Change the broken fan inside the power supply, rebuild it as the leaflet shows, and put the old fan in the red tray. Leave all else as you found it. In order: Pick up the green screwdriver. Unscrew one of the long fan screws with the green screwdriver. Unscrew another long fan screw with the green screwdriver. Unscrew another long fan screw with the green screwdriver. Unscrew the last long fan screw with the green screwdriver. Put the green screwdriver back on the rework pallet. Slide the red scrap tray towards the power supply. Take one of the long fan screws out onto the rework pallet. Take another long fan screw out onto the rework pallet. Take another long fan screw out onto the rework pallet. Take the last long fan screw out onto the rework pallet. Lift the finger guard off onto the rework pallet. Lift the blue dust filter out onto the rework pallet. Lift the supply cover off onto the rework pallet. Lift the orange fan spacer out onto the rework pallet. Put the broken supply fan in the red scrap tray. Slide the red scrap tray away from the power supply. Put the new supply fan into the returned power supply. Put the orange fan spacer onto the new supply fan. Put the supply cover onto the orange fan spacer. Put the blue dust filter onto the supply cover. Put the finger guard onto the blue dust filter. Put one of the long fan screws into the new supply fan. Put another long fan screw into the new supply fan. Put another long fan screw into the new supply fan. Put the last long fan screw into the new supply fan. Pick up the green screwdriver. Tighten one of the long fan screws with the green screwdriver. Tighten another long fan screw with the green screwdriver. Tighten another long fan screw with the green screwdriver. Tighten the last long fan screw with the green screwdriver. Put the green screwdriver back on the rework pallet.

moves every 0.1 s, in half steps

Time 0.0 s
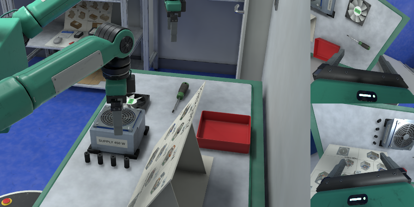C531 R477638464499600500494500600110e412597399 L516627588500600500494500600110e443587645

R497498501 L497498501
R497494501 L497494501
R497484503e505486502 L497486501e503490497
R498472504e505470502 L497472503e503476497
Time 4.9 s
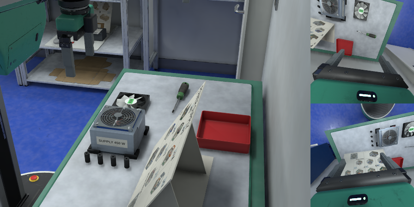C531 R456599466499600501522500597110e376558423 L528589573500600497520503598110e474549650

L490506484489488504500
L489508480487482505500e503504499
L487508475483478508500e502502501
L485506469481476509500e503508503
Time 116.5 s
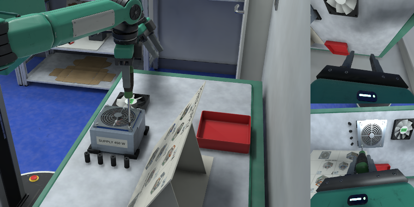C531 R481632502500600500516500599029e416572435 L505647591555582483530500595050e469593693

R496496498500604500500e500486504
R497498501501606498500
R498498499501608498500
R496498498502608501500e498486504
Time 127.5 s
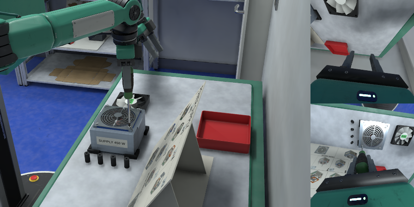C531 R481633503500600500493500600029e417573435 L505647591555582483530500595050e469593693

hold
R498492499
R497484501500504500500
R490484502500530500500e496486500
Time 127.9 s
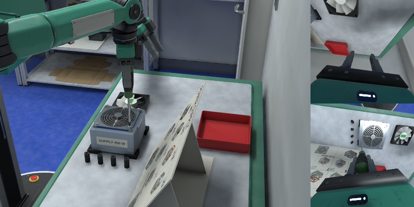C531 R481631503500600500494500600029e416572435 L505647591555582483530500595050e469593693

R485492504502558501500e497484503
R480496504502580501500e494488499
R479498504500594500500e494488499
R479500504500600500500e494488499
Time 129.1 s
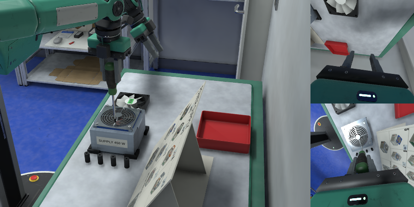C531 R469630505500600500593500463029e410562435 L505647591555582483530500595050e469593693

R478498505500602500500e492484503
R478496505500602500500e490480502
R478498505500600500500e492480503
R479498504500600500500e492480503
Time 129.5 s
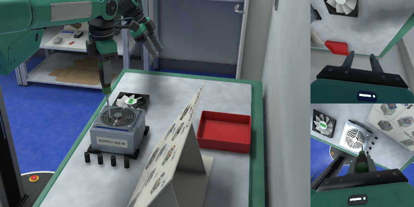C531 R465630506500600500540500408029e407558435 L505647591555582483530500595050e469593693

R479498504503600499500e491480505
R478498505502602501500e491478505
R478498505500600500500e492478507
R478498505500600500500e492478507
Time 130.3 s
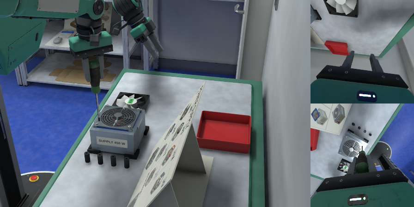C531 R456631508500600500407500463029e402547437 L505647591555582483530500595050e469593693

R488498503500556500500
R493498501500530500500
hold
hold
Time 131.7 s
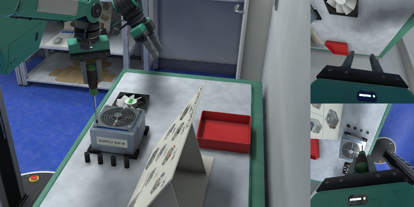C531 R455633509500600500404500474029e403547438 L505647591555582483530500595050e469593693

R496506498500396500500e508528488
R497506497500392500500
R496506498500392500500
R498506499500394500500e507526490
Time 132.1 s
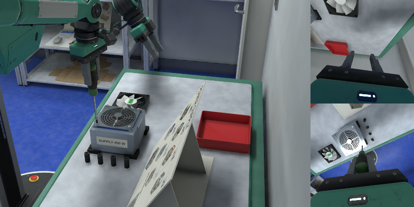C531 R454633508500600500461500408029e403553435 L505647591555582483530500595050e469593693

R498506499500392500500
R498504499498392499500
R498504499500392500500e505522494
R499504497500392500500
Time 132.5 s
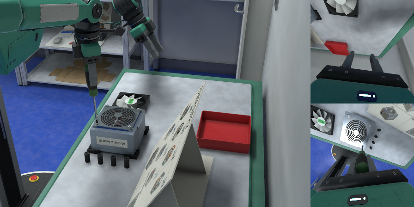C531 R455633508500600500541500409029e404557433 L505647591555582483530500595050e469593693

R498504499501392498500
R498504499501392498500e503522493
R498504499500392500500
R500504500500394500500
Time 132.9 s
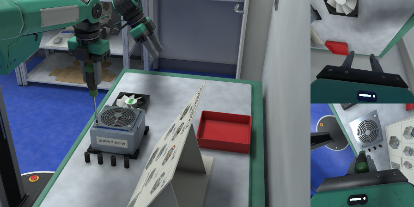C531 R455633508500600500595500468029e405562432 L505647591555582483530500595050e469593693

R499504502500392500500e505520494
R497504501500392500500
R497504501500392500500e504518495
R497504501500392500500
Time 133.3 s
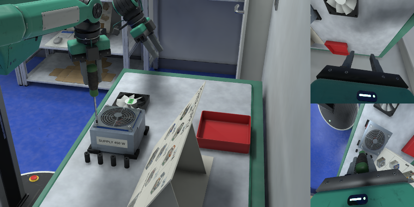C531 R455633508500600499588500547029e405565431 L505647591555582483530500595050e469593693

R497504501500392500500e504518495
R497504501500392500500
R499504502500392500500e505516498
R499504502500394500500
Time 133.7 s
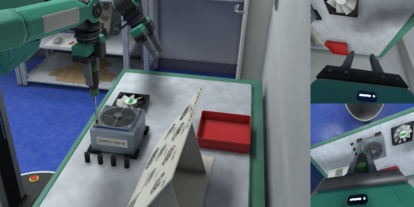C531 R455633508500600500526500597029e406568430 L505647591555582483530500595050e469593693

R499504502500392500500
R497504501500398500500e503516497
R497504501500438500500
hold
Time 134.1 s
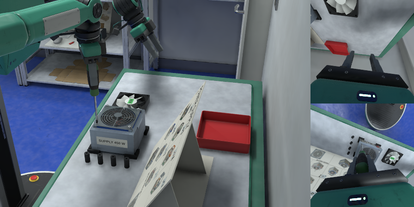C531 R455633508500600500468500595029e406571430 L505647591555582483530500595050e469593693

hold
hold
R497496501
R497490501502506501500
R498490499502544501500
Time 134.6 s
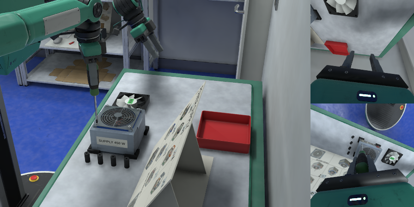C531 R455633508500600500470500595029e406570430 L505647591555582483530500595050e469593693

R498494499500586500500e500486504
R498496499500604500500
R498496499500606500500e498484504
R498498499502608501500
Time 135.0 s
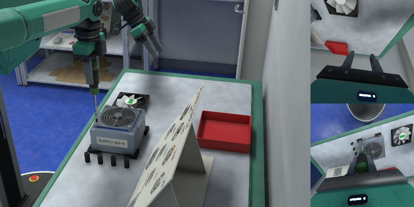C531 R455632508500600500531500595029e406567430 L505647591555582483530500595050e469593693

R496498498503608499500e496484505
R496498498501606498500
R496498500500606500500
R496498500500608500500e499484506
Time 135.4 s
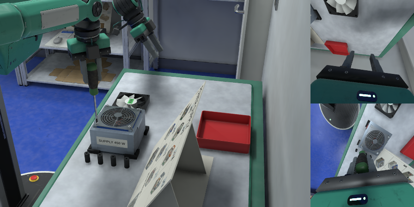C531 R455632508500600500595500532029e405564431 L505647591555582483530500595050e469593693

R496498500500606500500
R496498500501608498500e498482505
R496500500503608499500
R497498501502606501500e499482508
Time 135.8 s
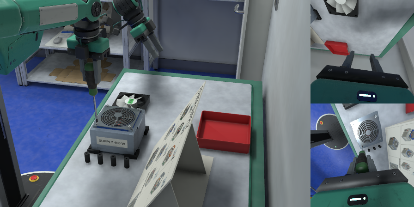C531 R454632508500600500588500453029e404560432 L505647591555582483530500595050e469593693

R497498501500606500500
R497496503500606500500
R497498503500606500500e500478509
R497498501500608500500
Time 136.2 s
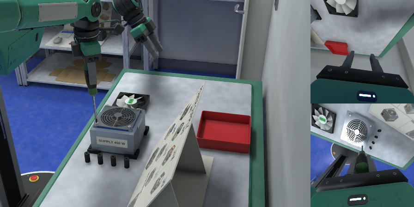C531 R454632508500600500526500403029e403556433 L505647591555582483530500595050e469593693

R497498503501608498500e500476511
R497498503500608500500
R499498502500608500500e501476513
R499498502500606500500
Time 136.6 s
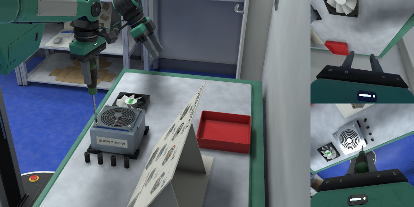C531 R454632508500600500447500415029e403551436 L505647591555582483530500595050e469593693

R499498502502606501500e500474515
R499498502501608498500
R499498502501600498500
R497504501500560500500
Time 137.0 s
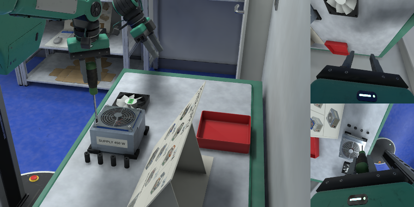C531 R455632509501600500402501479029e402545439 L505647591555582483530500595050e469593693

R498508499500514500500
R498508499500458500500e508512497
R496504498500414500500e505522489
R496504498500396500500
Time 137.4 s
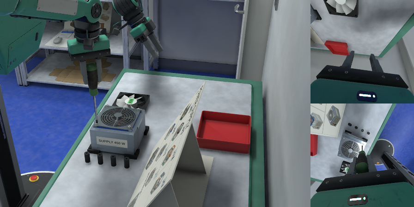C531 R455633509500600500410500456029e402547438 L505647591555582483530500595050e469593693

R496504498500392500500
R496504498500390500500e508530488
R498504499500390500500
R498504499500390500500
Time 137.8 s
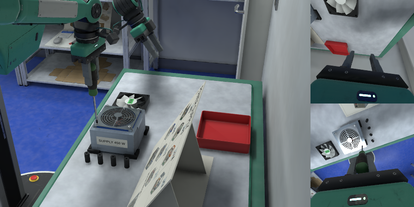C531 R454633508500600500461500408029e403553435 L505647591555582483530500595050e469593693

R498504499500392500500e506524492
R498504499500392500500
R498504499500392500500
R498504499500392500500e504524491
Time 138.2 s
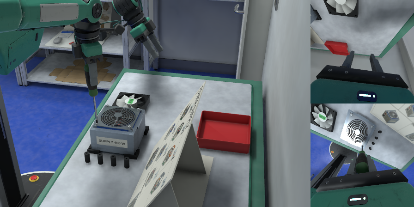C531 R455633508500600500549500413029e404558433 L505647591555582483530500595050e469593693

R498504499500390500500
R498504499500390500500e504522491
R498504499500390500500
R498504499500390500500e505520494
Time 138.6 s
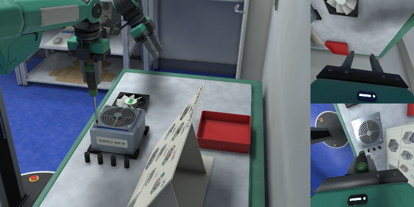C531 R455633508500600500597500477029e405562432 L505647591555582483530500595050e469593693

R498504499500390500500
R499504502500392500500
R499504502500390500500e504518495
R497504501500390500500
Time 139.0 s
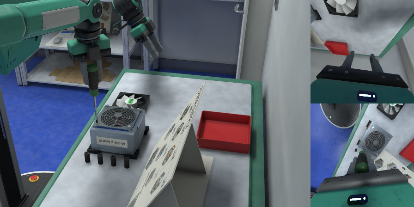C531 R455633508500600500583500555029e406565431 L505647591555582483530500595050e469593693

R497504501500390500500
R499504502500392500500e507518499
R499504502500392500500
R497504501500392500500e503516497
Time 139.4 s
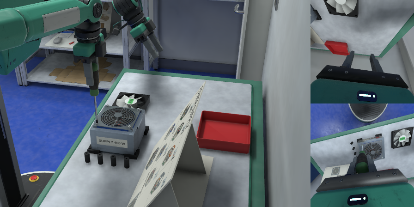C531 R455633508500600499516500599029e406568430 L505647591555582483530500595050e469593693

R497504501500400500500
R497504501500436500500
R497504501502476501500
hold
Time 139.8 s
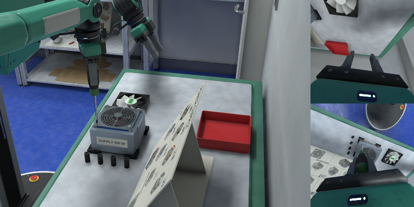C531 R455633508501600500469500595029e406570430 L505647591555582483530500595050e469593693

hold
R497496501500498500500
R499490502500506500500
R500490500502544501500e497488501
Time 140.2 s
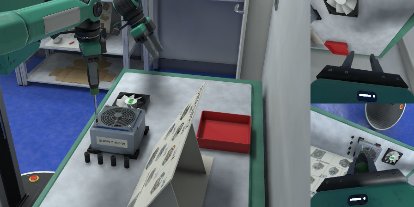C531 R455632509500600500470500595029e406570430 L505647591555582483530500595050e469593693

R498494499502586501500e497484503
R496496498500604500500
R496498498500606500500
R496498498500606500500e497484503
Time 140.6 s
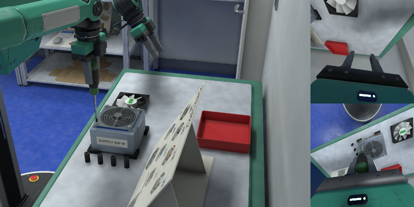C531 R455632508500600500541500591029e406567430 L505647591555582483530500595050e469593693

R498498499503606499500
R498498499501606498500e497484503
R496498498500608500500
R496498500502608501500e498482505
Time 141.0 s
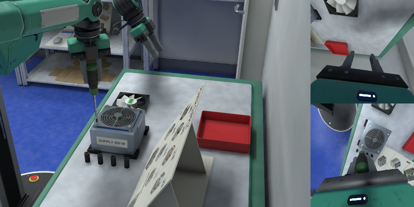C531 R455632508500600500598500522029e405563431 L505647591555582483530500595050e469593693

R496498500503608499500
R496498500500606500500
R496498500500608500500e499480508
R496498500500608500500
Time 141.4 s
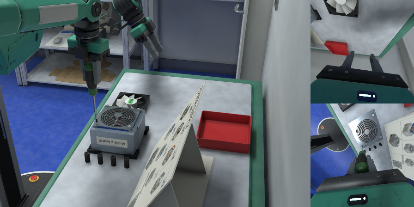C531 R454632508500600500588500453029e403559432 L505647591555582483530500595050e469593693

R497498503500608500500
R497498503500608500500e500478509
R497498503501608498500
R497498503501606498500e500476511
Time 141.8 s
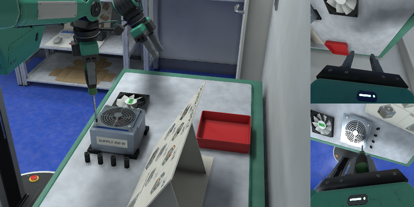C531 R454632508500600500515500401029e403555434 L505647591555582483530500595050e469593693

R497498501500606500500
R498496504502606501500e501476513
R498498504502606501500
R499498502500608500500
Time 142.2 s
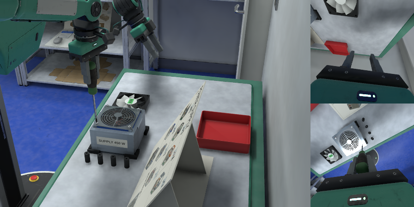C531 R454632509500600500438500422029e402550436 L505647591555582483530500595050e469593693

R499498502500606500500e501472518
R499498502500606500500
R500498500500600500500e504500502
R500504500500562500500
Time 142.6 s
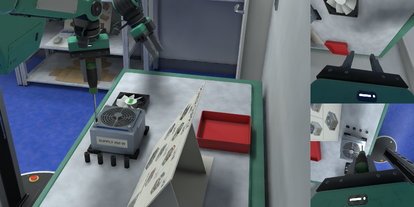C531 R455632509500600500401500485029e402546439 L505647591555582483530500595050e469593693

R498510499500514500500
R496508498500458500500
R496504500500414500500
R496504498500396500500
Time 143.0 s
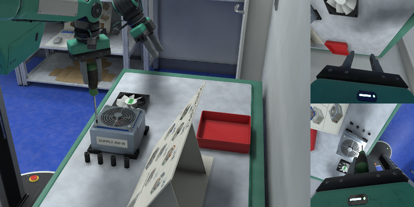C531 R455633509500600500415500448029e403549437 L505647591555582483530500595050e469593693

R496504498500392500500e506528487
R496504498500392500500
R496504498500390500500
R496504498500390500500e504524491
